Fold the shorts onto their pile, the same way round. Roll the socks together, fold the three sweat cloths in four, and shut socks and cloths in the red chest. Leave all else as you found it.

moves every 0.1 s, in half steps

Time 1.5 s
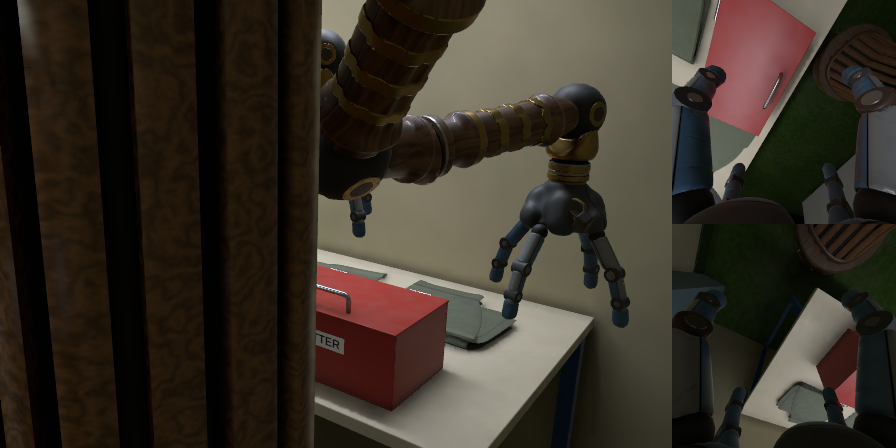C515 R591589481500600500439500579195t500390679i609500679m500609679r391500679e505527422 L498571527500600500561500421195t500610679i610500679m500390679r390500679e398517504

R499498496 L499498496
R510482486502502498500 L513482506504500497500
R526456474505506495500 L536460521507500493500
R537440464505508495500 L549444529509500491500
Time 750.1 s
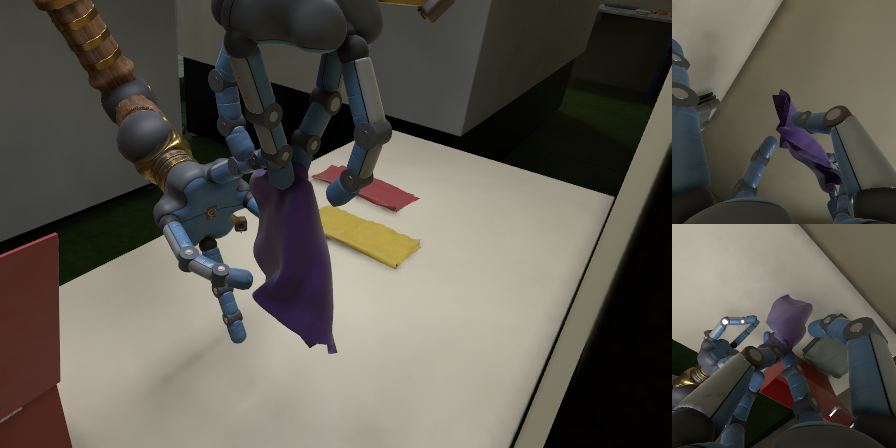C531 R493551355499600500437499423000t500490681i558500679m501507683r442500679e399500313 L486591372566521428574500567035t500528679i646500657m500472678r354500658e399595518

hold
hold
hold
hold
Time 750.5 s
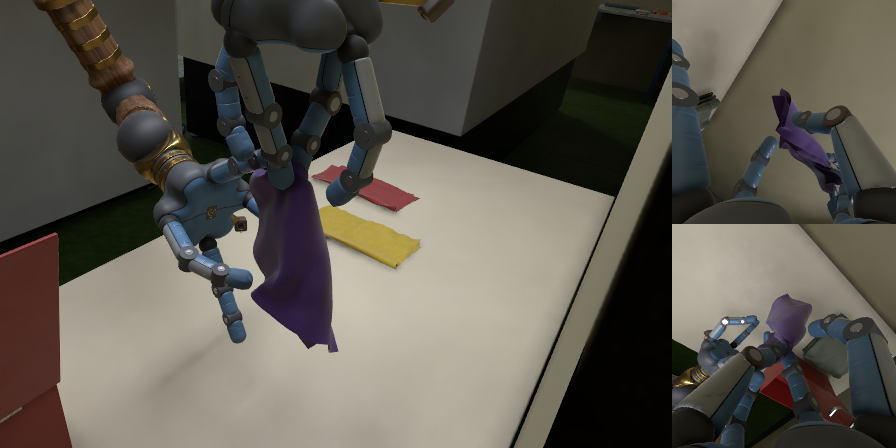C531 R493551355500600500437499423000t500490681i558500679m501507683r442500679e399500313 L486591372566521428574500567035t500528679i646500657m500472678r354500658e399595518

hold
hold
hold
hold
L507500493493500495500e499504490
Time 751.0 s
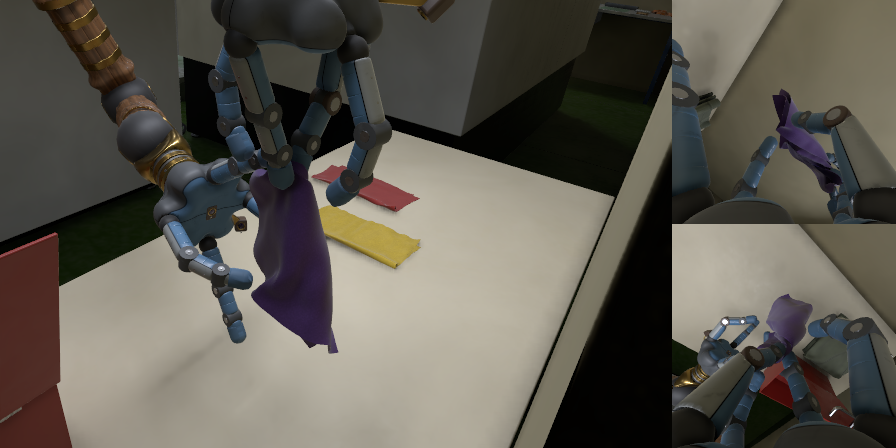C531 R493551355500600500437499423000t500490681i558500679m501507683r442500679e399500313 L486591372566521428574500567035t500528679i646500657m500472678r354500658e399595518

L517502488489500489500e494510481
L518502484489500489500e489514475
L516502484489500489500e484516470
L516502486489500489500e478518464
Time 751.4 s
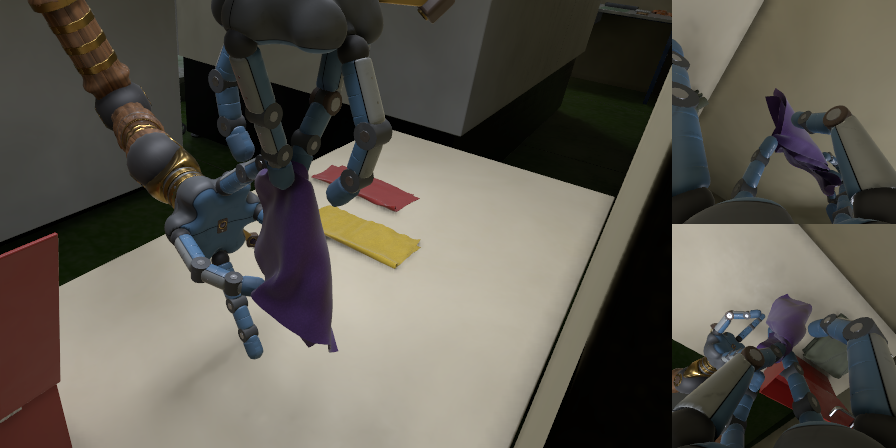C531 R493551355500600500437499423000t500490681i558500679m501507683r442500679e399500313 L490592369567510426574500567035t500528679i646500658m500472678r354500658e396597513

L516504486491498491500e473520461
L509502491493498493500
hold
L496498500500500500500
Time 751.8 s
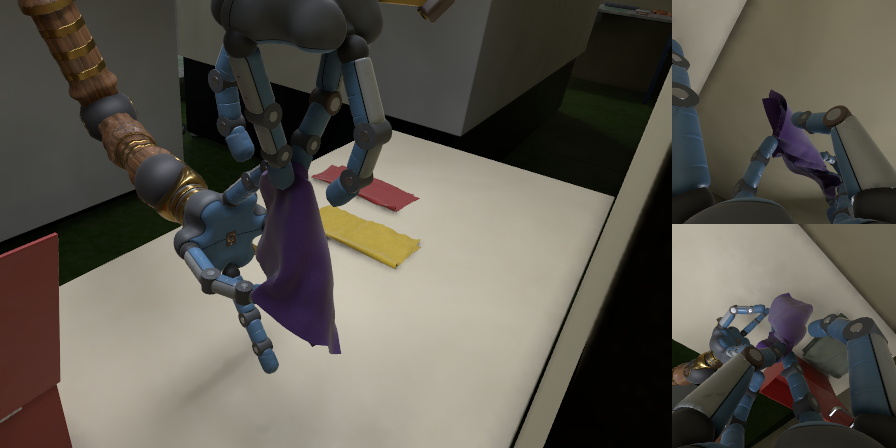C531 R493551355500600500437499423000t500490681i558500679m501507683r442500679e399500313 L493592367568503427573500568035t500528679i646500658m500472678r354500658e391600508

hold
hold
hold
hold
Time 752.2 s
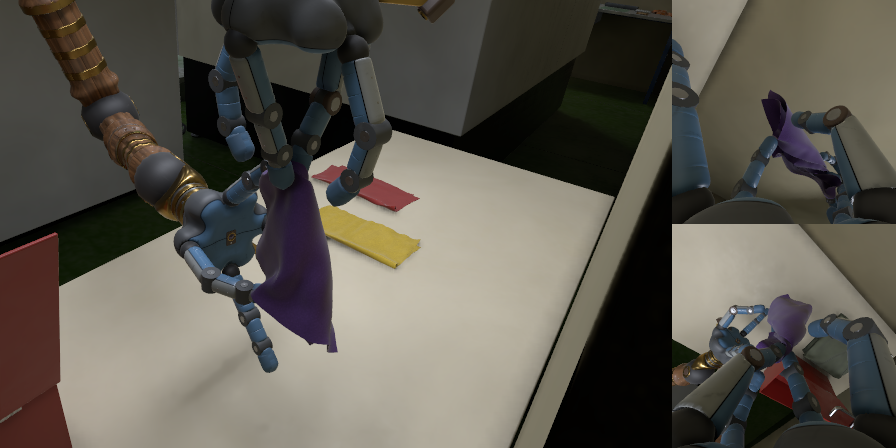C531 R493551356499600500437499423000t500490681i558500679m501507683r442500679e399500314 L493592367568504427573500568035t500528679i646500658m500472678r354500658e392600508

L496498498
hold
L496498498
hold
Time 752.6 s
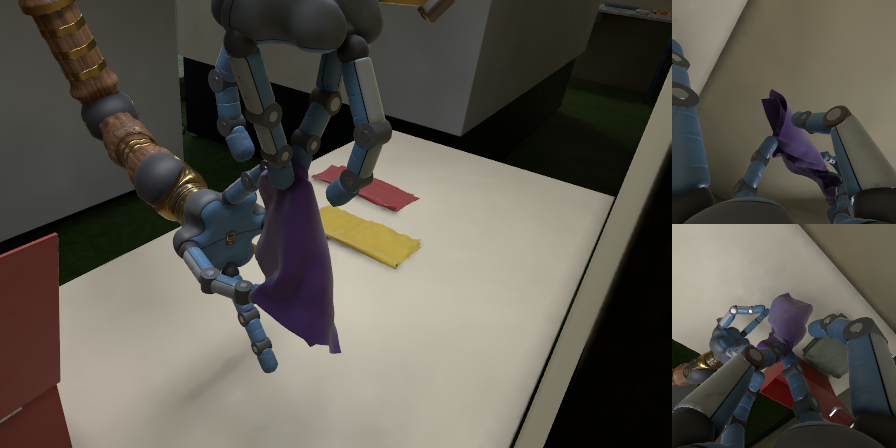C531 R493551355500600500437499423000t500490681i558500679m501507683r442500679e399500314 L493592367568504427573500568035t500528679i646500658m500472678r354500658e392600508

hold
hold
hold
Lt500495500m500504500
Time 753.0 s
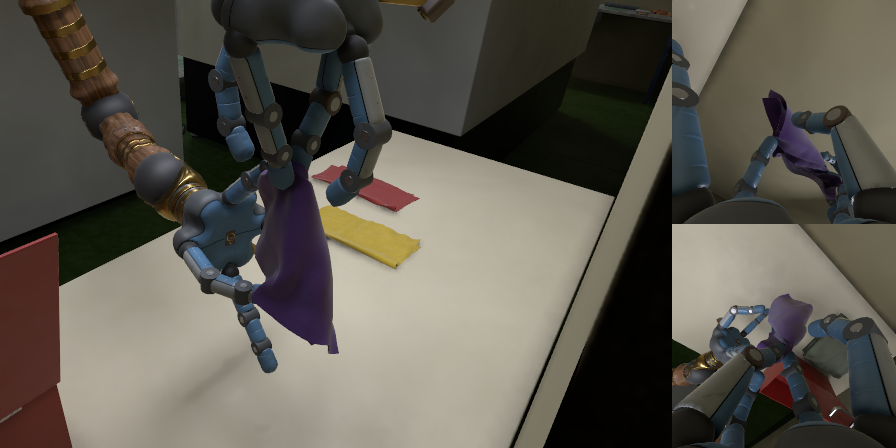C531 R493551355500600500437499423000t500490681i558500679m501507683r442500679e399500314 L493592367568504427573500568035t500528679i646500658m500472678r354500658e392600508

hold
Lt500495500
Lt500495500m500504500
Lt500495500m500504500
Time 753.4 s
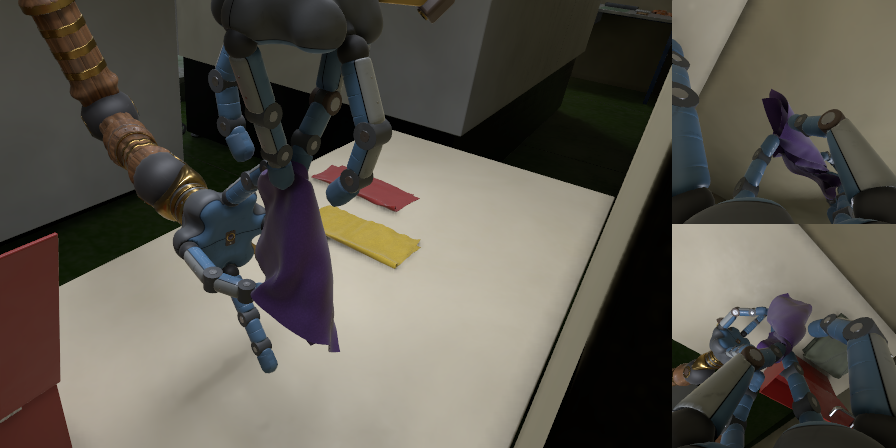C531 R493551355500600500437499423000t500490681i558500679m501507683r442500679e399500314 L493592367568504427573500568024t500521679i646500658m500477679r354500658e392600508

Lt500495500m500504500
Lt500495500m500505500
Lt500495500m500504500
Lt500495500m500505500
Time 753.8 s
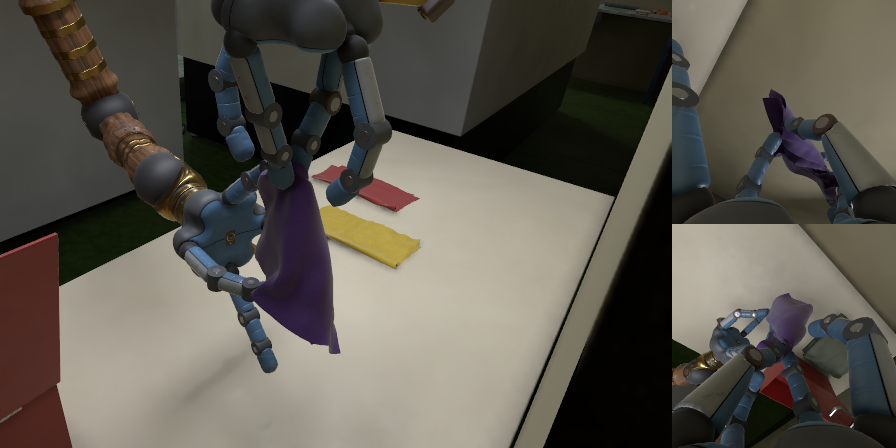C531 R493551355500600500437499423000t500490681i558500679m501507683r442500679e399500314 L493592367568504427573500568013t500515679i646500658m500482679r354500658e392600508

Lt500495500m500505500
Lt500495500m500505500
Lt500495500m500505500
Lt500494500m500505500
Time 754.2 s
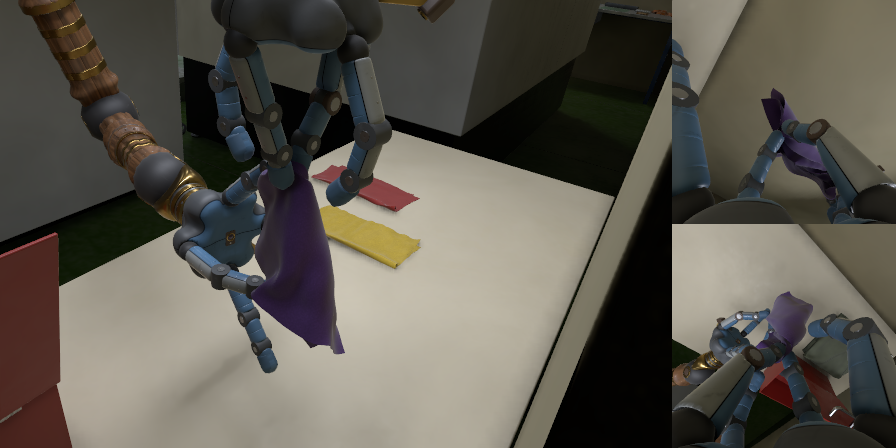C531 R493551355500600500437499423000t500490681i558500679m501507683r442500679e399500314 L493592367568504427573500568002t500509679i646500658m500487679r354500658e392600508

Lt500494500m500505500
Lt500493501m500506500
Lm500508501
Lm500510499
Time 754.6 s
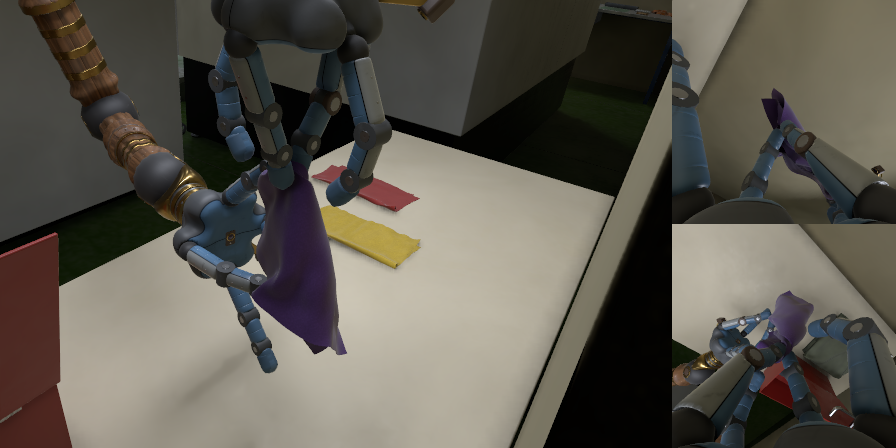C531 R493551355500600500437499423000t500490681i558500679m501507683r442500679e399500314 L493592367568504427573500568000t500506682i646500658m500488683r354500658e392600508

Lt500491496m500514494
Lt500481490i496500503m500524483r505500504
Lt500472484i492500506m500534474r508500506
Lt500471482i492500507m500538471r508500506
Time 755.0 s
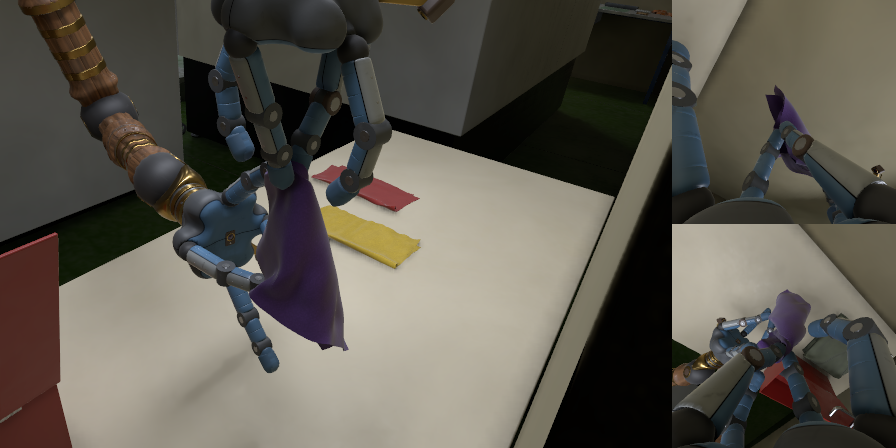C531 R493551355500600500437499423000t500490681i558500679m501507683r442500679e399500314 L493592367568503426574500568000t500503681i640500662m499487683r360500662e392600508

Li492500506m501538472r508500506
Lt500474484i492500506r508500506
Li492500506r508500505
Li492500505r508500505
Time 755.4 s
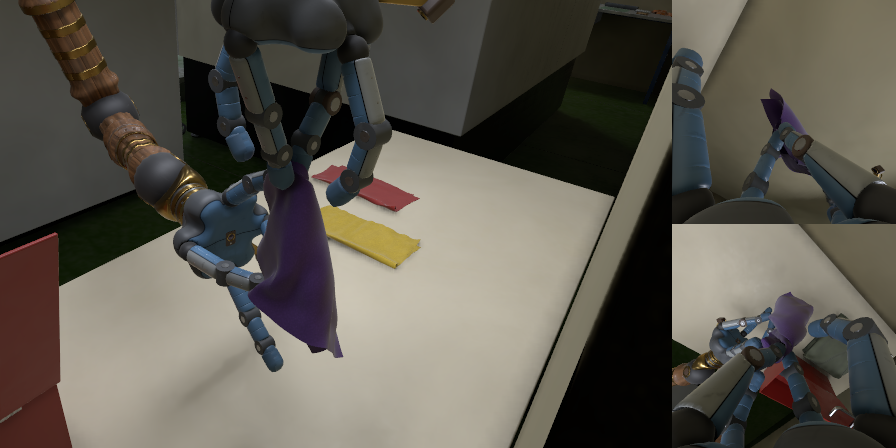C531 R493551355499600500437499423000t500490681i558500679m501507683r442500679e399500314 L493592367568504426574500568000t500503680i632500669m497487683r369500669e392600508

Li492500505r508500505
Lr508500505
Li494500504r509500505
Li494500503r509500504
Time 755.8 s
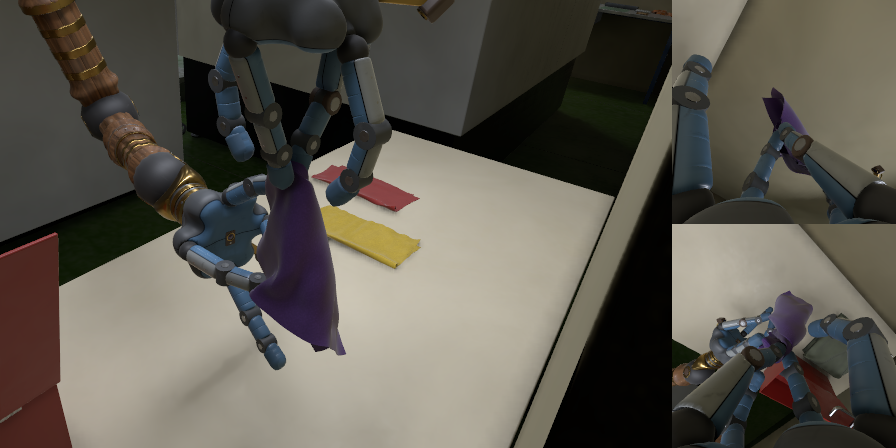C531 R493551355500600500437499423000t500490681i558500679m501507683r442500679e399500314 L493592367568504427573500568000t500503680i624500674m497487683r379500674e392600508

Li496500502r507500503
Li499500500
Li498500501
Li497500501r501500501
hold
Li497500501
Li497500501
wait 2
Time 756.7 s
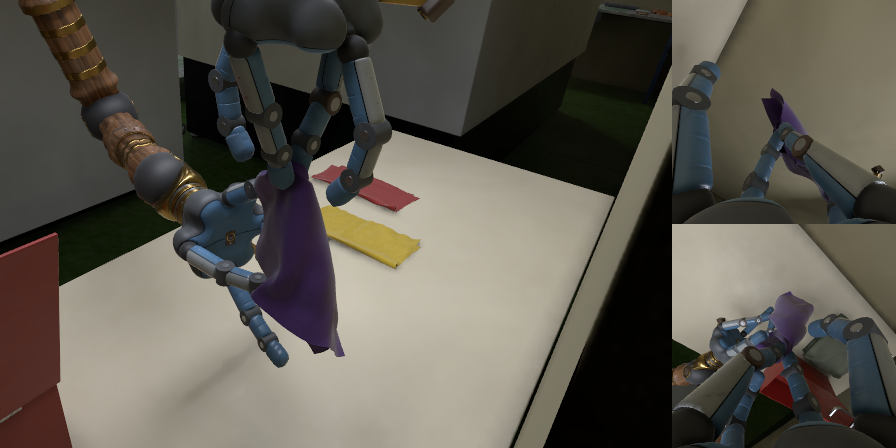C531 R493551355500600500437499423000t500490681i558500679m501507683r442500679e399500314 L493592367568504427573500568000t500503680i616500677m497487683r384500677e392600508

hold
hold
L489496507
L482494514e504492520
L480492516e507490525
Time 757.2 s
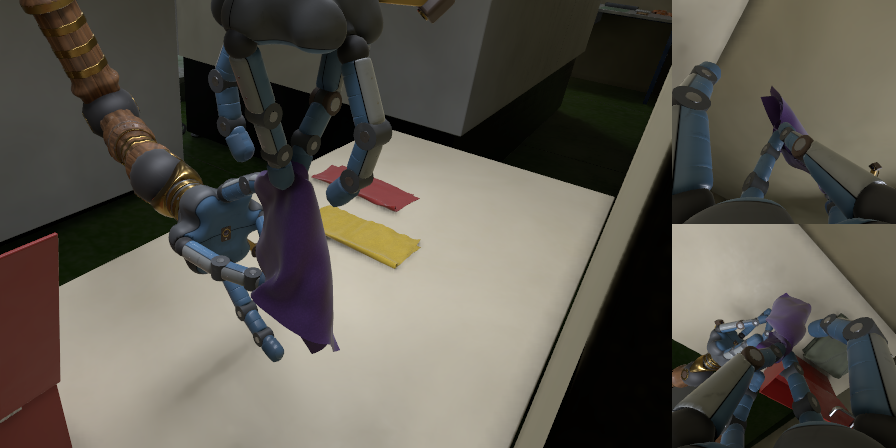C531 R493551355499600500437499423000t500490681i558500679m501507683r442500679e399500314 L491592369568504427573500568000t500503680i615500677m497487683r384500677e391599511

L482492516e507492521
L482492516e505492522
L482492514e507490521
L487494508
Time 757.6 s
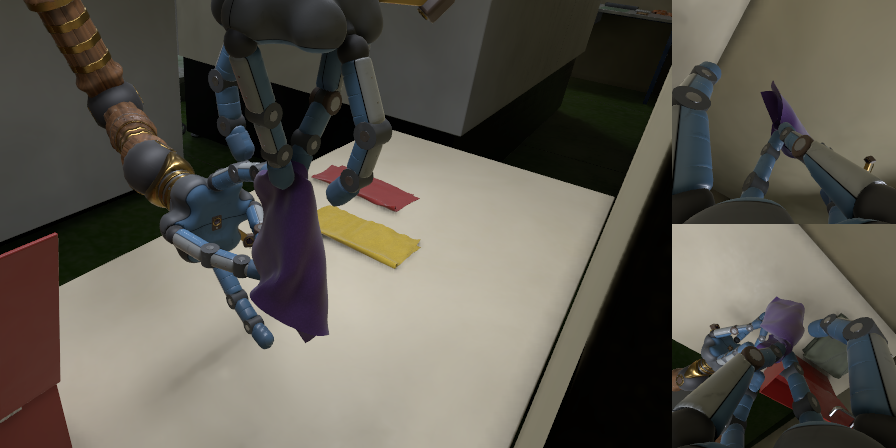C531 R493550355499600500437499423000t500490681i558500679m501507683r442500679e399500314 L487590373568504427573500568000t500503680i615500677m497487683r384500677e392597516

hold
hold
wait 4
Li497500500r503500501
Li490500504r508500503
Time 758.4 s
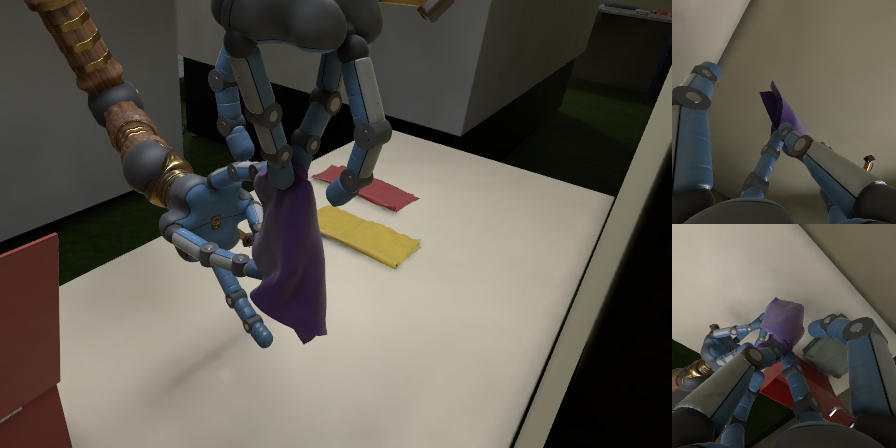C531 R493551355500600500437499423000t500490681i558500679m501507683r442500679e399500314 L487590373568504427573500568000t500503680i615500677m497487683r385500677e392597517

Li487500505r513500505
Li487500504r513500505
Li487500504r513500504
Li487500503r513500504
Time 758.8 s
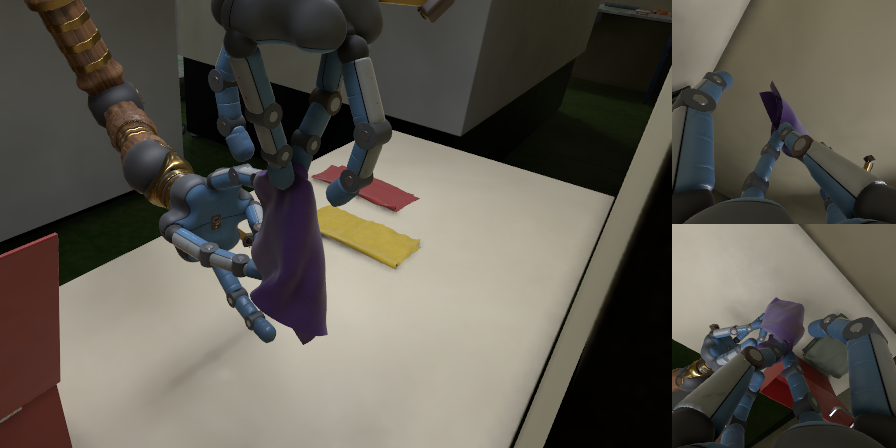C531 R493551355500600500437499423000t500490681i558500679m501507683r442500679e399500313 L487590373568504427573500568000t500503680i600500682m497487683r399500682e392597517

Li487500503r512500503
Li488500502r510500502
Li491500501r507500501
Li493500500r505500500
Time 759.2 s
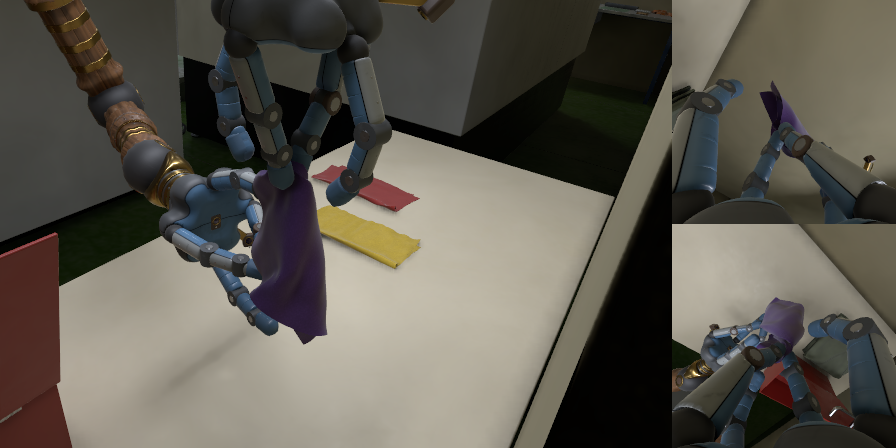C531 R493551355500600500437499423000t500490681i558500679m501507683r442500679e399500313 L487590373568504427573500568000t500503680i586500685m497487683r411500685e392597517

Li494500500r505500500
Li494500500r504500500
Li494500500r504500500
R496498500502498500500 L496498502500502500500r504500500
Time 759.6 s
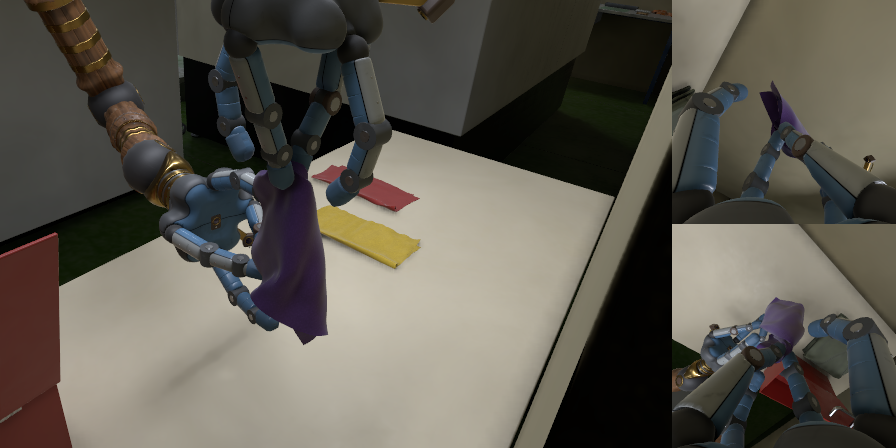C531 R493551355500600500437499423000t500490681i558500679m501507683r442500679e399500313 L487590373568504427573500568000t500503681i579500685m497487682r416500685e392597517

R496504502502490500500 L497498512504508502500i496500499r504500500
R495508505500480500500 L501494524509514505500i497500499r504500499
R495510509500474500500 L501490530509518507500i497500499r504500499
R495508509500474498500e502500502 L501492530509520507500i496500499r504500499
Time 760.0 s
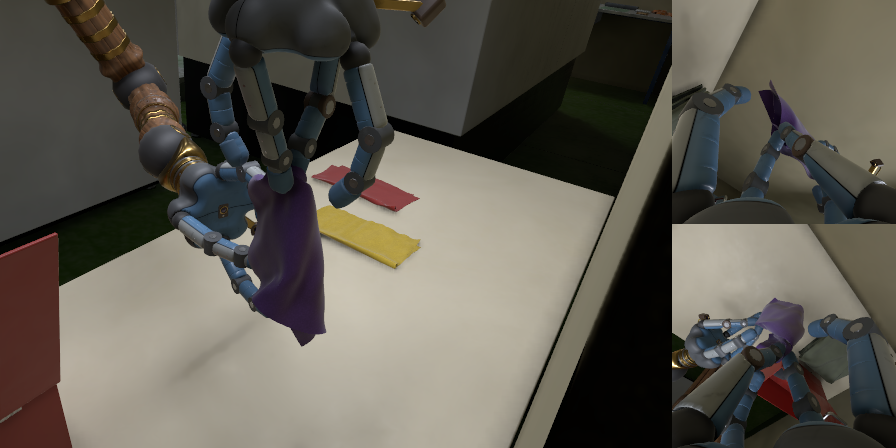C531 R492552357499600500447500415000t500490681i558500679m501507683r442500679e399501314 L488590377561510421579500561000t500503681i574500684m497487683r422500685e404587529

R495508507500474498500e502498502 L501492528509520505500i496500499r504500499
R493508505500474500500 L499490526509520505500i496500499r505500499
R493510505500474500500 L499492526511518507500i496500499r505500499
R495510507502474500500 L501492528511518507500i496500499r505500499
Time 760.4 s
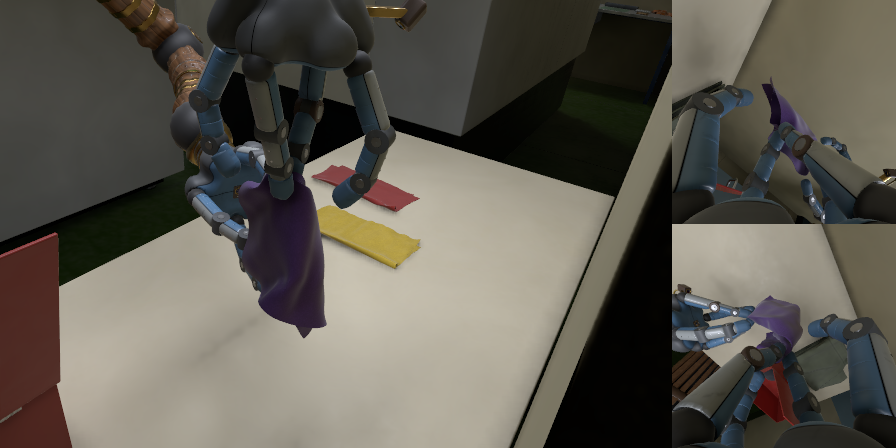C531 R492555358500600500466500406000t500490681i558500679m501507683r442500679e399502313 L488589383549518414587500549000t500503681i569500683m497487683r427500683e421568542

R495516511502474500500 L507496529513520505500i496500499r505500499e579390537
R495522513504474498500 L512500531517522504500i496500499r504500499e586376528
R495526513504474498500 L514500531519522504500i496500498r504500499
R495526511504474498500 L516500530519522504500r504500499
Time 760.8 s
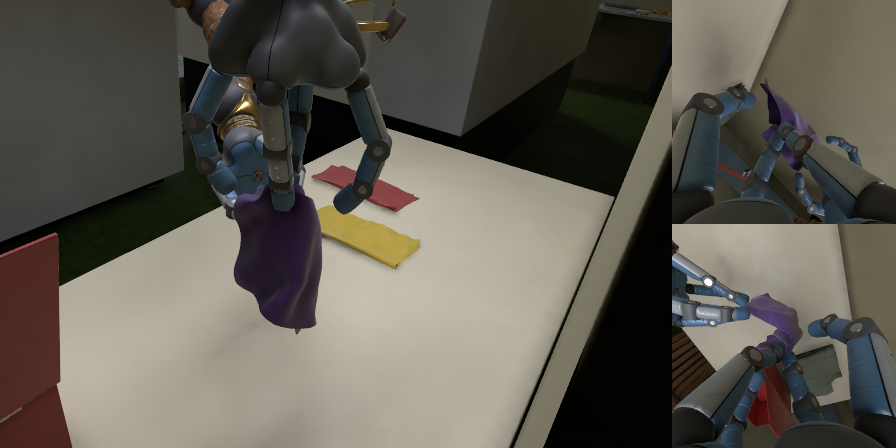C531 R492560361500600502485502401000t500490681i558500679m501507683r442500679e399505313 L490589390534529411593499536000t500502680i565500681m497487683r432500682e438543550

R497524510506474497500 L515502528519522506500i497500498r504500499
R497524510506474497500 L513502529519522506500i496500498r504500498
R495524511504474498500e503512506 L513500529519522504500i497500499
R495524513504472498500e503512508 L516500530519522504500r503500498
